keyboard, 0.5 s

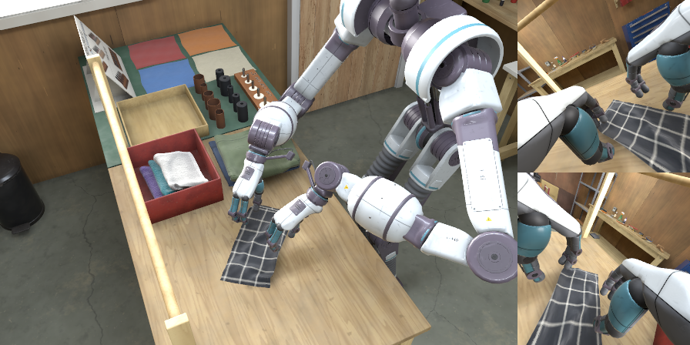R -75 1120 945, -2 99 -14, -58 -12 -81, 46, tips 21 25 153, 30 91 155, 6 91 154. L 27 1121 845, -16 99 0, 79 13 60, 46, tips 21 -25 154, 30 -91 154, 6 -91 155. Base. Camera 1221, -3 71 71, 100 4 0

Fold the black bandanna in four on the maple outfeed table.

R> a12 f15 s19 i2 q17 l3 L> a10 f15 w26 i3 q14 l2
